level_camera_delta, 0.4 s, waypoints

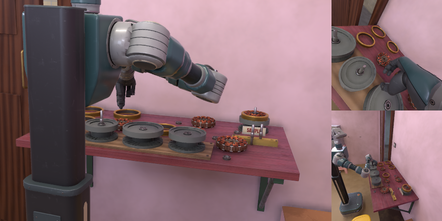R -163 327 1400, -1 100 0, -12 0 99, 27, tips 15 26 124, 23 68 125, 7 68 125, -10 40 65, -22 39 60. Base. Camera 478, 1 24 97, 100 -4 0

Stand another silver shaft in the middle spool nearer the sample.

R656509507500524500501t500500500i500501501m500500500r500500500l500500500 B500500500
